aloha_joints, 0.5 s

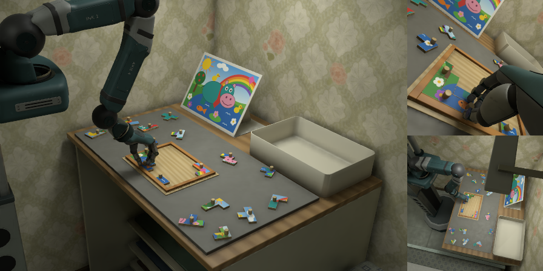R joints -1 73 135 -69 6, 388 22 43, 6 7 -100, 100 -8 6, 11, tips 15 35 125, 22 64 126, 4 59 125. Torso joints 808. Camera -152 -1271 850, 46 77 -45, 86 -50 2
[-0.011, 1.280, 2.355, -1.200, 0.112, 0.11, 0.015, 0.035, 0.125, 0.022, 0.064, 0.126, 0.004, 0.059, 0.125, 0.808]

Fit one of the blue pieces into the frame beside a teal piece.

[-0.172, 1.140, 2.293, -0.974, 0.068, 0.28, 0.015, 0.025, 0.124, 0.021, 0.068, 0.125, 0.004, 0.068, 0.125, 0.808]
